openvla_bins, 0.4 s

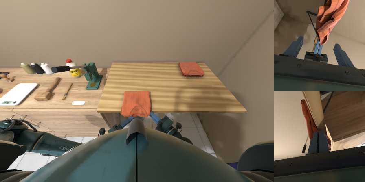R 83 135 527, -59 -51 63, 0 78 63, 3. L -31 176 496, 71 -45 55, 1 -76 -65, 80. Base. Head 0 49. Camera 1278, 0 -66 -75

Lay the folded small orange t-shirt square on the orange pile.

128 128 128 128 128 128 0 115 110 143 114 128 128 193 128 128 128 128 128
